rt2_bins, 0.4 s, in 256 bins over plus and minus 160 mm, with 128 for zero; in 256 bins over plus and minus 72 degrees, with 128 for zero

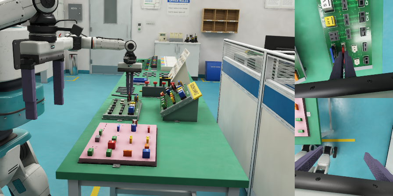R 360 -301 1061, 0 0 -100, 0 -100 0, 128. L 337 662 889, 0 0 -100, -99 -15 0, 5. Base. Camera 753 -1013 1280, -18 96 -24, 98 19 3

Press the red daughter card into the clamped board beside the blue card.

0 128 128 128 128 128 128 0 128 128 114 128 128 128 255 128 128 128
